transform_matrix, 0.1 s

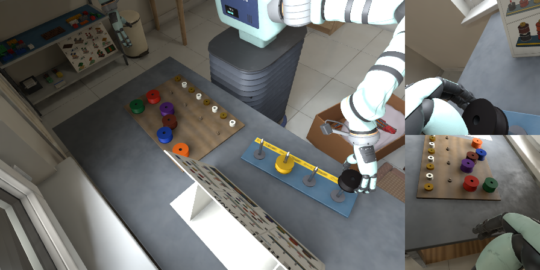R 423 -366 901, -45 -3 -89, 64 69 -34, 81, tips 13 -10 103, 18 89 104, 3 90 105. L 401 642 865, 0 0 -100, -50 -87 0, 49, tips 12 -9 105, 20 -70 106, 5 -70 105. Base. Camera 873 617 1500, -38 -47 -80, -72 70 -7
right matrix: -0.625 0.638 -0.449 0.423 0.724 0.689 -0.028 -0.366 0.292 -0.343 -0.893 0.901; gripper: 0.081; thumb: 0.013 -0.010 0.103; index: 0.018 0.089 0.104; middle: 0.003 0.090 0.105
left matrix: 0.868 -0.497 -0.004 0.401 -0.497 -0.868 0.004 0.642 -0.005 -0.001 -1.000 0.865; gripper: 0.049; thumb: 0.012 -0.009 0.105; index: 0.020 -0.070 0.106; middle: 0.005 -0.070 0.105
base: 0.000 0.000 0.000

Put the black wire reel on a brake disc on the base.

right matrix: -0.625 0.638 -0.449 0.423 0.724 0.690 -0.028 -0.366 0.292 -0.343 -0.893 0.901
left matrix: 0.867 -0.498 -0.003 0.401 -0.498 -0.867 0.004 0.643 -0.004 -0.002 -1.000 0.857; gripper: 0.034; thumb: 0.014 -0.023 0.103; index: 0.019 -0.063 0.105; middle: 0.005 -0.063 0.104
